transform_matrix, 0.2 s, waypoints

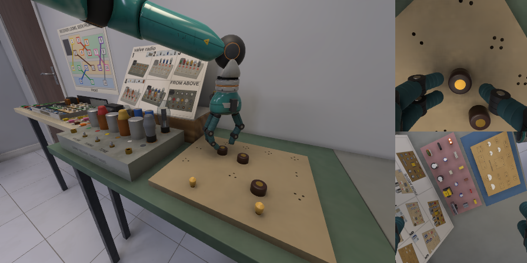R 297 -365 334, 0 1 -100, 0 100 1, 126, tips 0 -75 146, 12 74 147, -12 74 147. L 483 311 40, 1 0 -100, 93 -36 1, 40, tips 0 29 146, 12 -28 146, -12 -28 146. Base. Head 49 23. Camera 168 70 236, 61 69 -39, 75 -66 0
right matrix: -1.000 0.001 0.001 0.297 0.001 1.000 0.007 -0.365 -0.001 0.007 -1.000 0.334; gripper: 0.126; thumb: 0.000 -0.075 0.146; index: 0.012 0.074 0.147; middle: -0.012 0.074 0.147
left matrix: 0.357 0.934 0.010 0.483 0.934 -0.357 0.000 0.311 0.004 0.009 -1.000 0.040; gripper: 0.040; thumb: 0.000 0.029 0.146; index: 0.012 -0.028 0.146; middle: -0.012 -0.028 0.146
base: 0.000 0.000 0.000
head: 0.849 0.400

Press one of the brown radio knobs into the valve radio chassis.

left matrix: 0.357 0.934 0.010 0.484 0.934 -0.357 -0.001 0.311 0.003 0.010 -1.000 0.026; gripper: 0.033; thumb: 0.000 0.026 0.146; index: 0.012 -0.024 0.146; middle: -0.012 -0.025 0.146
